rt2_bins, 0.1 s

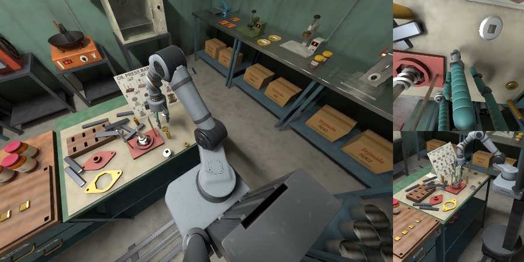R 564 28 57, -3 10 -99, 76 -65 -9, 64. Base. Camera -1 129 746, 46 -31 -83, -56 -83 0

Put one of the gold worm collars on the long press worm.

0 122 127 124 128 128 128 127 128 128 128
